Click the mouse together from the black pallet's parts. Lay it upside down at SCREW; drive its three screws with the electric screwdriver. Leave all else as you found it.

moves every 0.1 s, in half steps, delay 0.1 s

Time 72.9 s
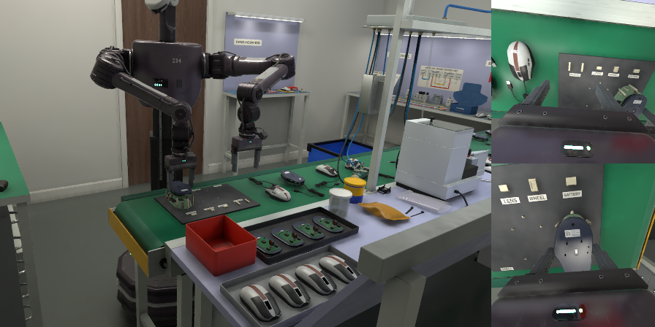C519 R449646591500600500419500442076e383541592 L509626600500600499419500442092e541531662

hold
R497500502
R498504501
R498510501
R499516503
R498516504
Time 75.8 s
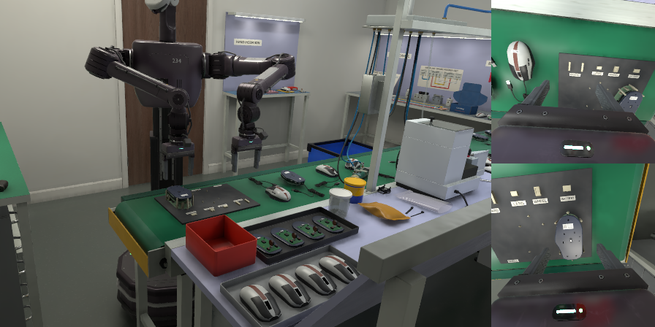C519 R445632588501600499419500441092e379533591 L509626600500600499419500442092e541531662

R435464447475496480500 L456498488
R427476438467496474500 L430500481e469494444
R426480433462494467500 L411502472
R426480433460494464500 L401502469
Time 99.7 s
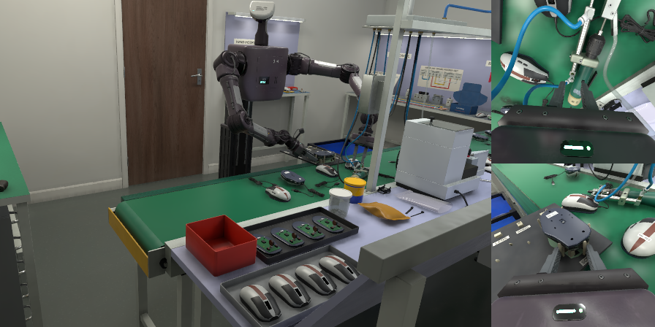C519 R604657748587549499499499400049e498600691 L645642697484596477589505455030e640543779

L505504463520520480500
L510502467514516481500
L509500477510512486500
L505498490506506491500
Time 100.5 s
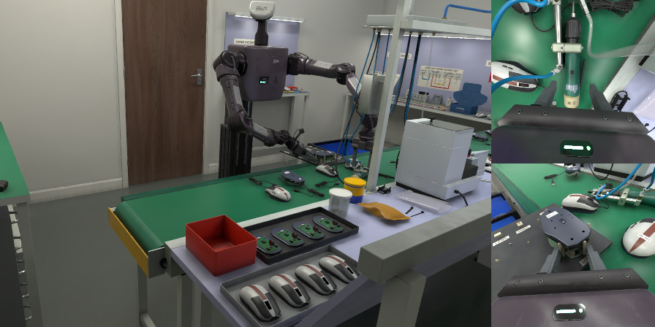C519 R604657748587549499499499400049e498600691 L647643687498600497580500440064e629542755

hold
hold
hold
L497496499
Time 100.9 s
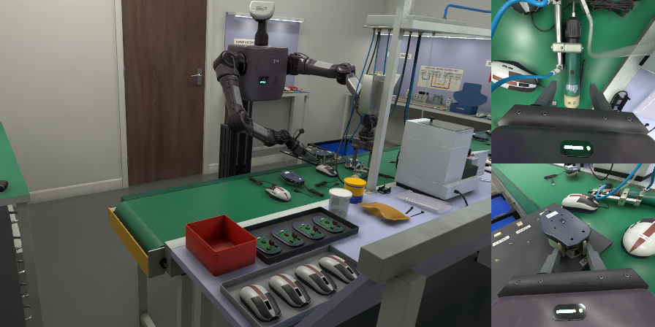C519 R604657748587549499499499400049e498600691 L647643687498600497580500440064e629542755

hold
hold
hold
hold
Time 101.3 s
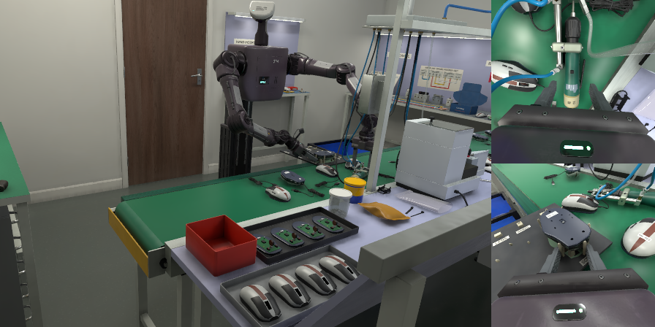C519 R604657748587549499499499400049e498600691 L647643687498600497580500440064e629542754

hold
hold
hold
L498506501
L498514501
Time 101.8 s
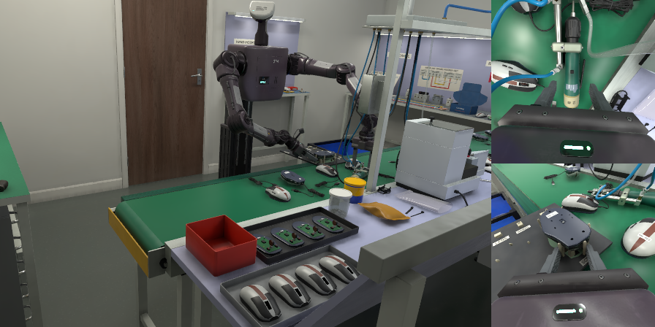C519 R604657748587549499499499400049e498600691 L647643687498600497580500440064e629542754

L497520499502502499500
L499522498
L497526499
L497528499
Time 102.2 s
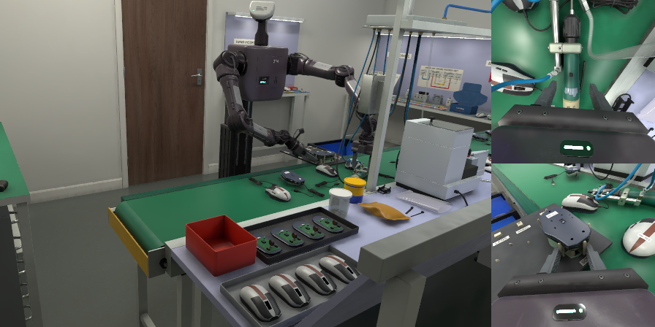C519 R604657748587549499499499400049e498600691 L647648687498600498579500439064e627545753

L498530501
L497530502
L496530500
L497528502
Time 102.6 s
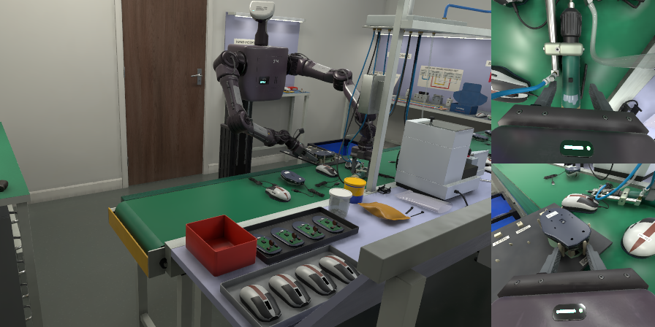C519 R604657748587549499499499400049e498600691 L647655687498600498579500439064e625550751

L498524504
L499518503
L500512504
L499506506
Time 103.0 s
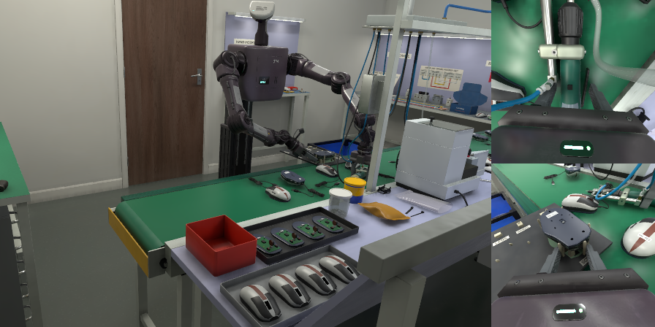C519 R604657748587549499499499400049e498600691 L648661687498600497579500439064e623554749

L498502504
hold
L499500503500500500497
L499498503
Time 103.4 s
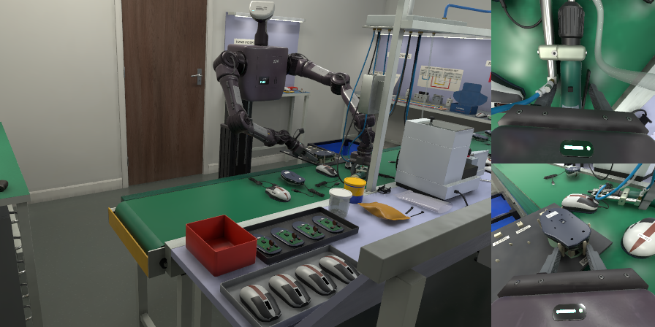C519 R604657748587549499499499400049e498600691 L647661687498600498579500439064e622554749

hold
hold
hold
L497498502500500500497
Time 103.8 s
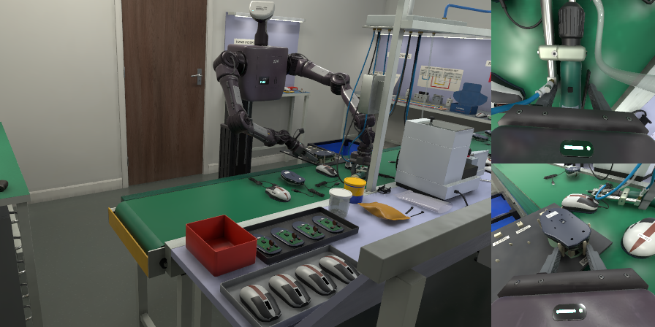C519 R604657748587549499499499400049e498600691 L648662687498600498580500439061e622555749

hold
L497498502500502500497
hold
L498496501498500501497
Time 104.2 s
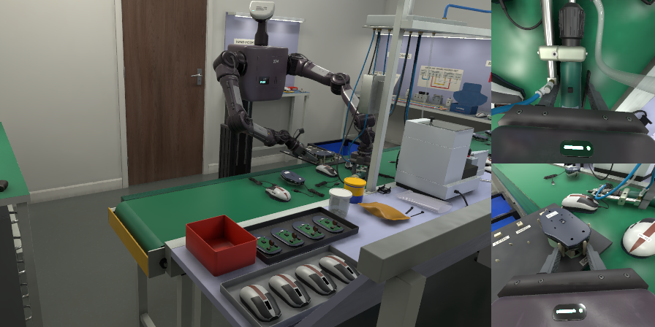C519 R604657748587549499499499400049e498600691 L648662688498600498579500439055e622555749

hold
L496498500500500500497
hold
L496498500500500500497
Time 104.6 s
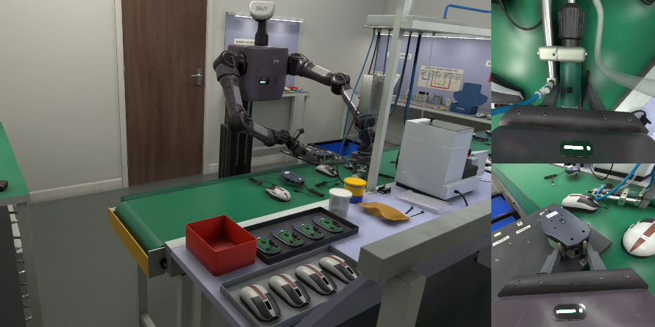C519 R604657748587549499499499400049e498600691 L648662687498600498579500439049e623555749

hold
L497496502499500498497
hold
hold
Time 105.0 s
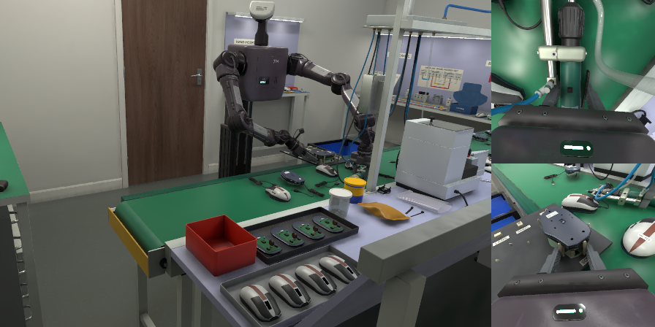C519 R604657748587549499499499400049e498600691 L648662687498600497579500439046e623554749

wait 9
L497494502
L497492502
L497488502
L497480502
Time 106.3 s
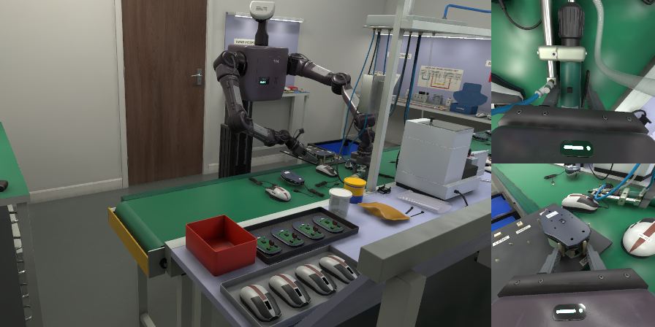C519 R604657748587549499499499400049e498600691 L648662688498600497579500439046e623554750

L499470503
L502458506
L502446511
L502444511
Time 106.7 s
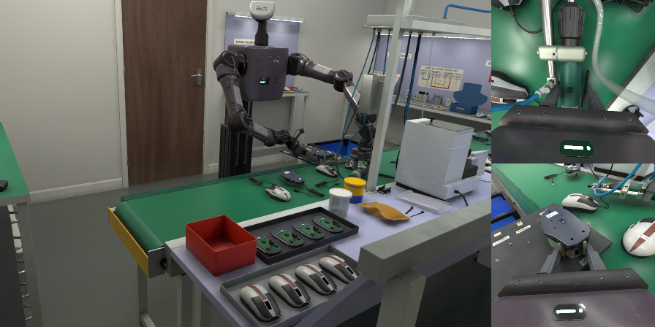C519 R604657748587549499499499400049e498600691 L649654689498600497579499439046e627549754

L502450511e510470505
Re500498496 L502460506e502476499
L499472503e502484496
L496484505
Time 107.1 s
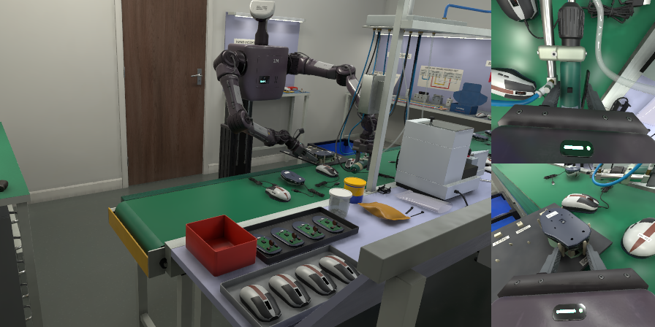C519 R604657748587549499499499400049e498599691 L649647690498600497579499439046e629544756

hold
hold
hold
L497494499503500501500
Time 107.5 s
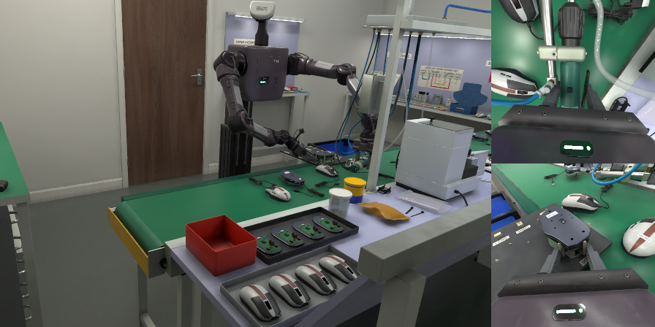C519 R604657748587549499499499400049e498600691 L650646690498600497579499439046e630543757

hold
hold
hold
hold
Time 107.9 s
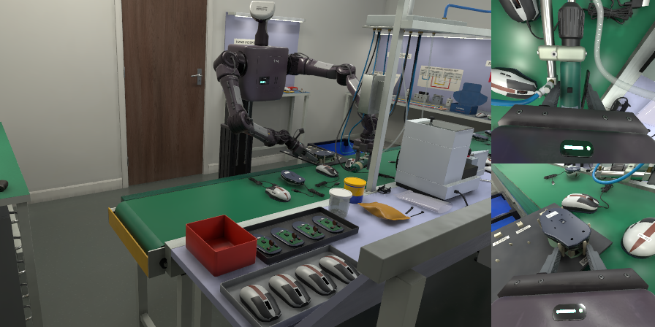C519 R604657748587549499499499400049e498600691 L650646690498600498579500439046e629543755

L497492502
hold
L497490502498500501496
L493484507495498503500
L490472514491494508500
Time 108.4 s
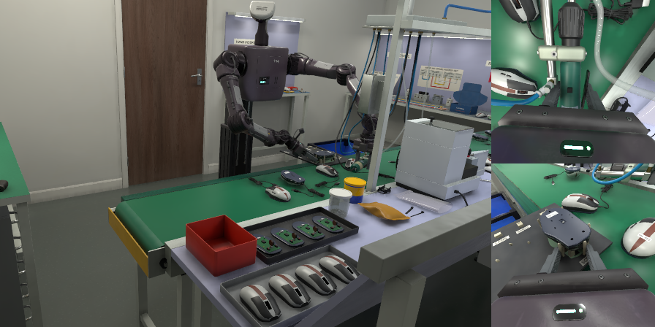C519 R604657748587549499499499400049e498600691 L650646690498600497579500439046e630543756

L487456520484490515500
L484444527477488520500
L478438533473490520500
L474434538471492518500
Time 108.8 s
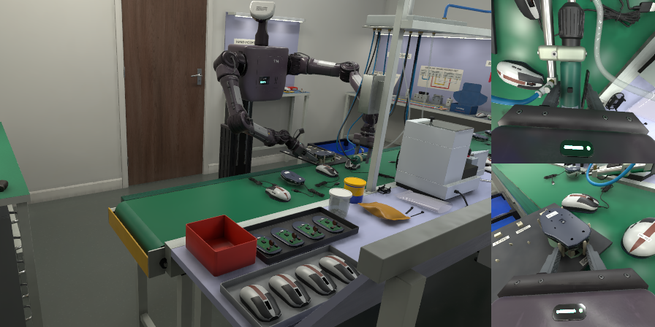C519 R604657748587549499499499400049e498600691 L648639694489598485583501445046e638540771

L469430541470494517500
L467428545469498518500
L467430548468498516500
L467430548468498516500
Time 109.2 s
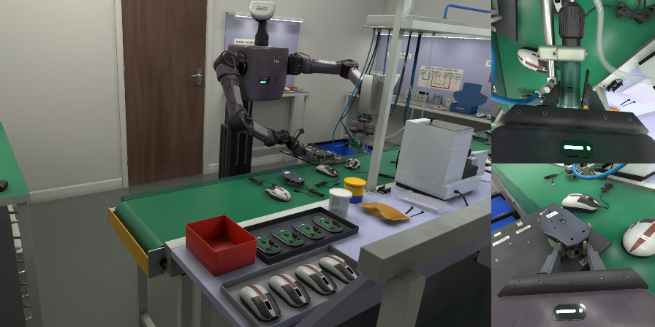C519 R604657748587549499499499400049e498600691 L642625703477590462586500448045e642539799

L467428548468498516500
L467428548468498516500
L467430548468498516500
L465432549468498516500
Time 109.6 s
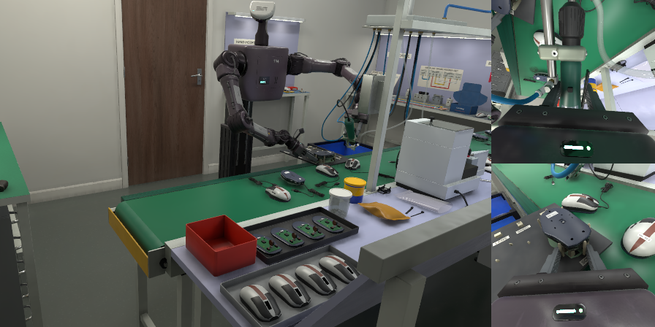C519 R604657748587549499499499400049e498600691 L635611713469574440587497451045e636539826

L456440550468498516500
L447450551466498517500
L443456551463498517500e431502578
L440458551463498517500e429500570
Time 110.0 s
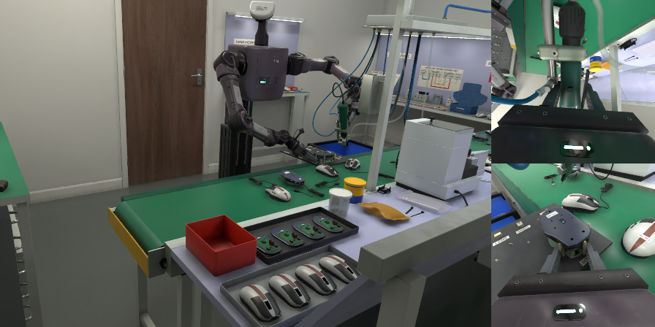C519 R604657748587549499499499400049e498600691 L626598724463552423588495454045e623538846

L437458550463498517500e429496560
L437462553464498518500e429494553
L439460553464496518500
L444466550466498517500
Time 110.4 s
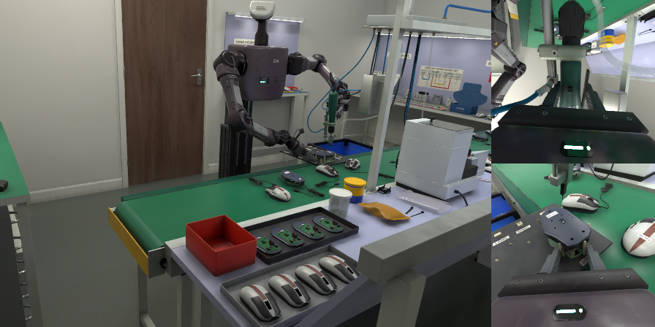C519 R604657748587549499499499400049e498600691 L613590735460524412590494457046e607538860

L456478538473498513500
L470498524484498508500
L483516511492500503500
L494526502
